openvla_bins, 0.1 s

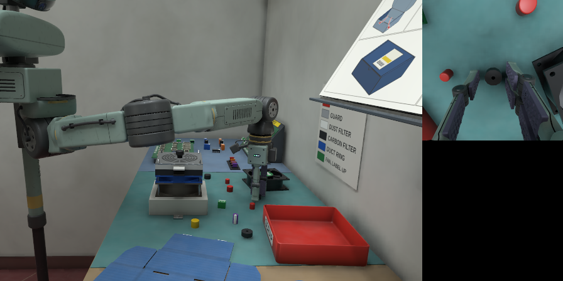R 134 151 960, -3 98 21, 29 -19 94, 40. Base. Camera 366, 3 -98 -21

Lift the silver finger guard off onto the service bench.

125 113 124 128 135 130 90 128 128 128
